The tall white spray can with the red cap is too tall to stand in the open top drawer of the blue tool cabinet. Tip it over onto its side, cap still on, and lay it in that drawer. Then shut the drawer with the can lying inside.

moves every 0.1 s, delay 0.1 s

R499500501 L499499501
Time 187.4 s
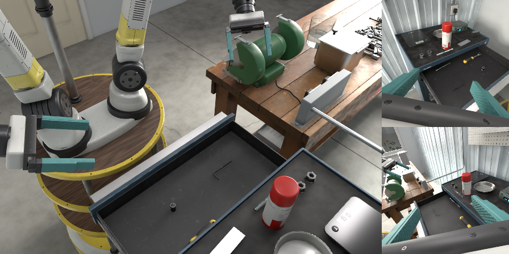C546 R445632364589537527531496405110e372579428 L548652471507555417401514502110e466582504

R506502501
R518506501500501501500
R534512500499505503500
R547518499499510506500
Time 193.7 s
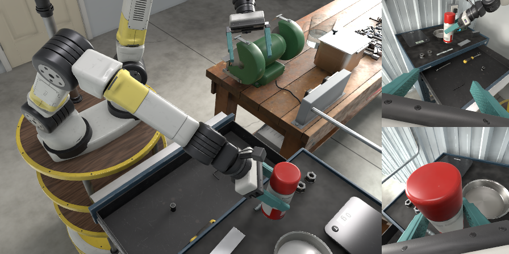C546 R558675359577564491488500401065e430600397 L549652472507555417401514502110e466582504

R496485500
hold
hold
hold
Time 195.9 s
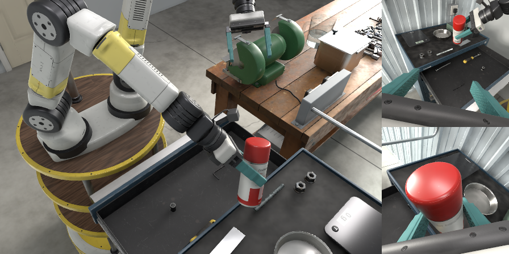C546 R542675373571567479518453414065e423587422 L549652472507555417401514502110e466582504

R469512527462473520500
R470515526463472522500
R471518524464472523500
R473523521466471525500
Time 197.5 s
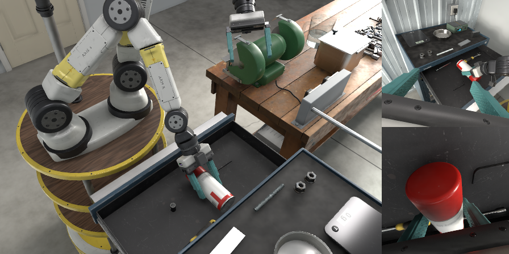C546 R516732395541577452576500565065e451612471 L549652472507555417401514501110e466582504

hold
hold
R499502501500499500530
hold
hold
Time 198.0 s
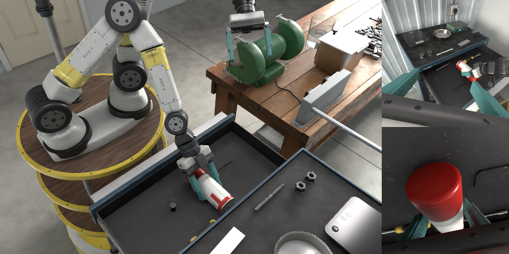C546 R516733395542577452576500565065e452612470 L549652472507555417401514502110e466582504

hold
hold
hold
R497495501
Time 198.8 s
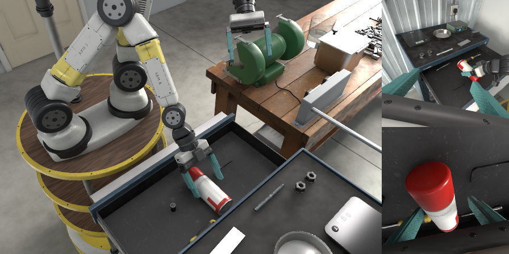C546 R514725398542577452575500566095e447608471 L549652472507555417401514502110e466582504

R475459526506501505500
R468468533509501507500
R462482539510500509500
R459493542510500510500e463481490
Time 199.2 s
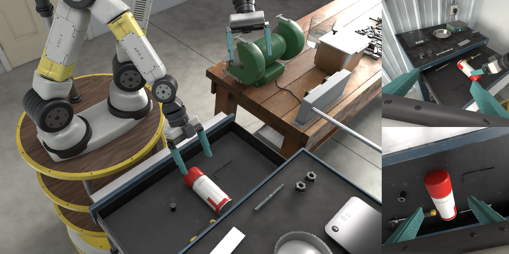C546 R503709410535585461576499565095e425592468 L549652472507555417401514502110e466582504

R458501544511500510500e469486491
R458504544511500510500e474488489
R458505543510500509500e476490489
R463505539508500507500e479492492
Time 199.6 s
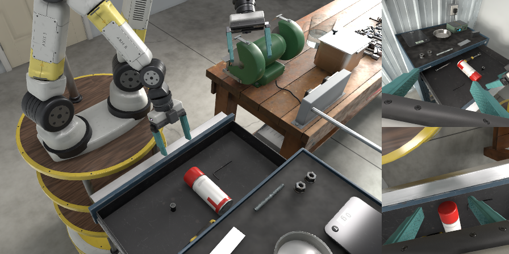C546 R487710427524593473576499565095e410585464 L549652472507555417401514502110e466582504

R472504529e484496497
R481502518502500502500e490498500
R490500508
hold
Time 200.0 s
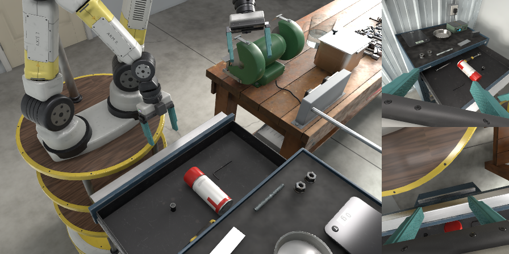C546 R475711440518596480576499565095e402582462 L549652472507555417401514502110e466582504

R499500501
hold
hold
Re502498489
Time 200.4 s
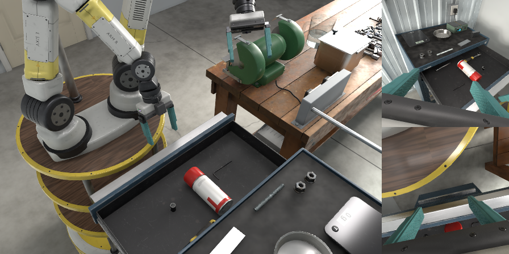C546 R475711440517597481576500565095e402582462 L549652472507555417401514502110e466582504

Re503496481
Re503497481
Re503497482
Re503498482
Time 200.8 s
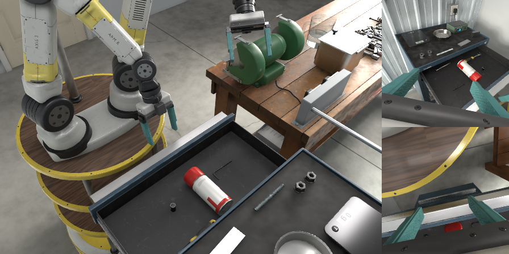C546 R475711440517597481576500565095e403581456 L549652472507555417401514501110e466582504

Re503498483
Re503499484
Re503499484
Re504499485
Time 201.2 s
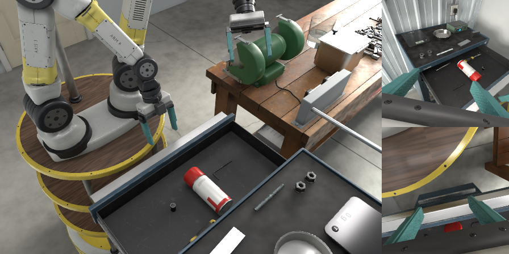C546 R475711440517597481576500565095e404580449 L549652472507555417401514501110e466582504

Re503500486
R499499500e503500486
Re504500486
Re504501486
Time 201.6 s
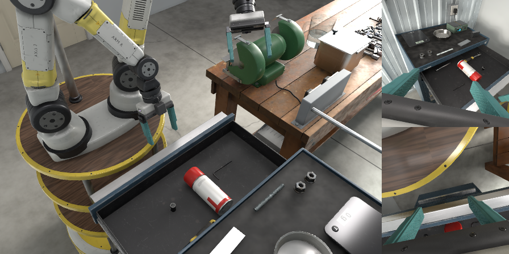C546 R475711440517597481576500565095e405580443 L549652472507555417401514501110e466582504

Re504501486
Re504501487
Re504501487
Re504501486
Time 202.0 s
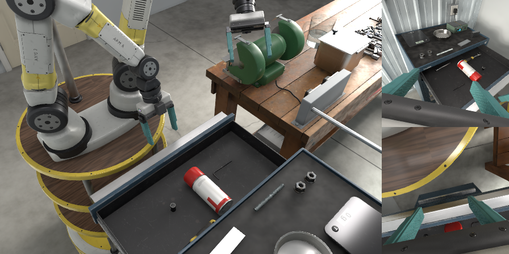C546 R475711440517597480576500566095e406580437 L549652472507555417401514502110e466582504

Re504502486
Re504502486
Re505502486
R498501500e506503486
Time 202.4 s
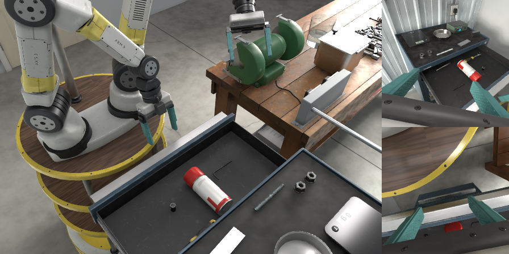C546 R475711440517597480576500566095e407581431 L549652472507555417401514502110e466582504

R498508500e511504491
R498517500
R501522497500500500500
R504523493
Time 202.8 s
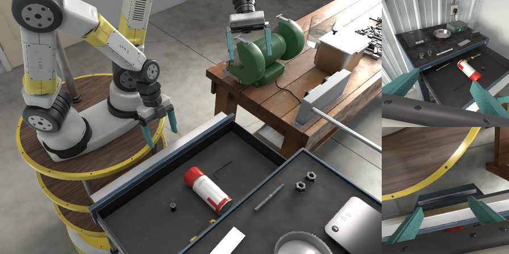C546 R475716440517597481576500565095e412583427 L549652472507555417401514501110e466582504

R510517486
R516508479
R524502471497500497500
R530502463493500494500
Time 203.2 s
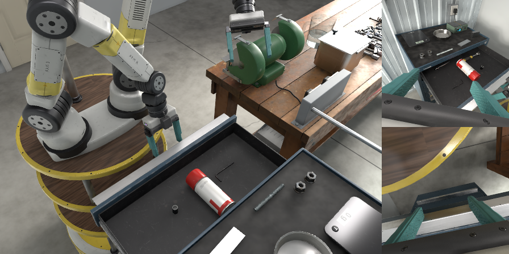C546 R480722433517597480576500566095e420586425 L548652472507555417401514501110e466582504

R533502461489500491500
R532502461487500489500
R532501462486500487500e521509510
R532500462485500487500e524513502
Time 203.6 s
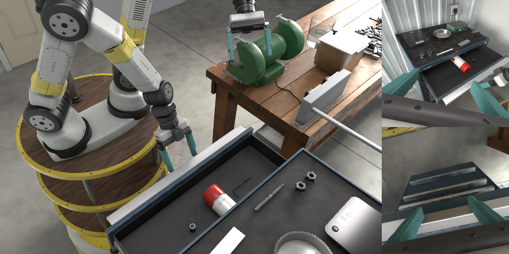C546 R495724416530589465576500566095e427588427 L549652472507555417401514501110e466582504

R533499462486500487500e527516496
R533499461487500488500
R533499462491500491500
R532498462495500495500
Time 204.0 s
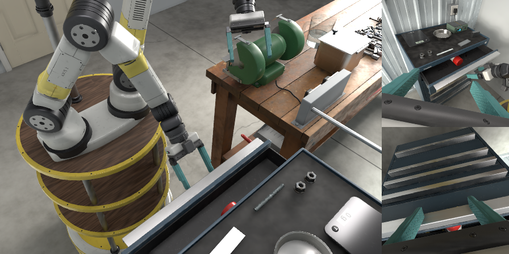C546 R509724400544573449576500566094e438595427 L549652472507555417401514501110e466582504

R530498464
R528498467
R522498474
R515498481e507506496
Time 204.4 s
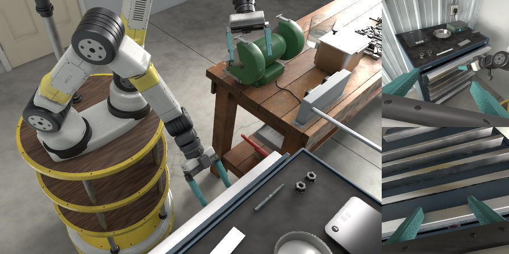C546 R522724385546571447576500566095e444600420 L549652472507555417401514501110e466582504

R511498486
R509499489
R504500494
R502499496
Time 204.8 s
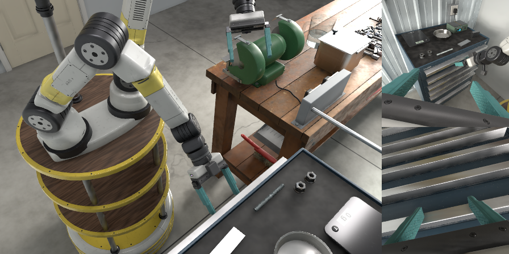C546 R526724380546571447576500566095e446602419 L548652472507555417401514501110e466582504

hold
hold
hold
hold
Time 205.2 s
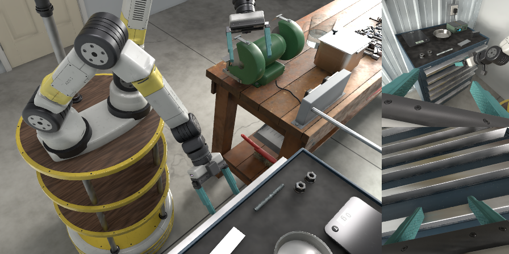C546 R526724380546572447576500566095e446602419 L548652472507555417401514502110e466582504

hold
hold
R496495503499500499515
R490490510
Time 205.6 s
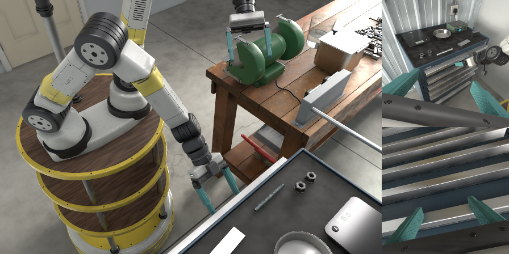C546 R526724380546571447576500566095e446602419 L549652472507555417401514502110e466582504

R480484522
R473479530
R471478532
R473479530
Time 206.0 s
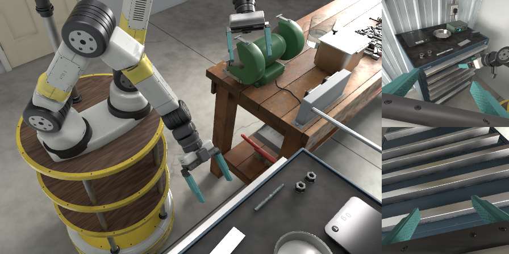C546 R518716389547571447575500566110e439596422 L549652472507555417401514502110e466582504

R478484524
R485489516
R492494508
hold
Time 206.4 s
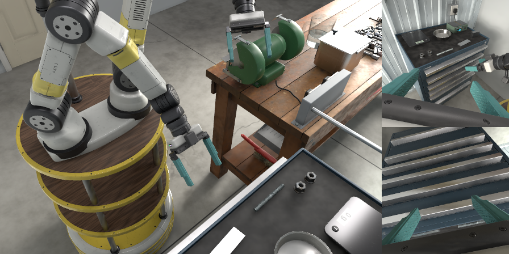C546 R510710398546571446575500566110e430590427 L549652472507555417401514502110e466582504

hold
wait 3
R499500500
hold
R499500500
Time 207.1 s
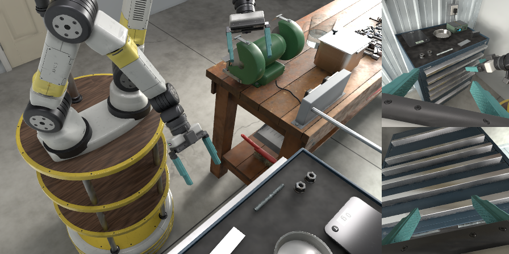C546 R510710399546571446575500566110e429590427 L549652472507555417401514502110e466582504

hold
hold
hold
hold
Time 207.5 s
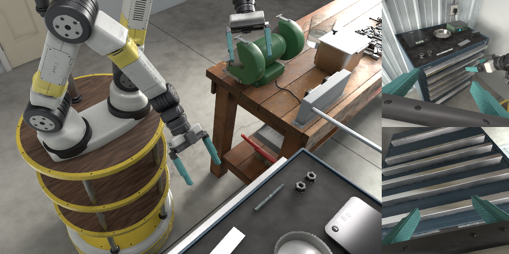C546 R510711399546571446576500566110e429590427 L549652472507555417401514502110e466582504

hold
hold
hold
hold
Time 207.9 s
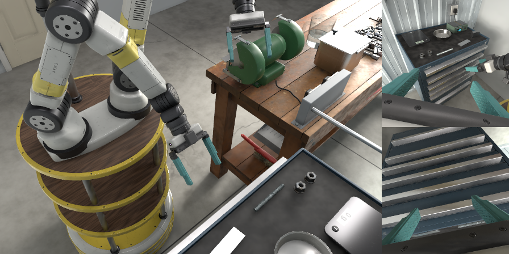C546 R510711399546571446576500566110e429590427 L549652472507555417401514502110e466582504

done
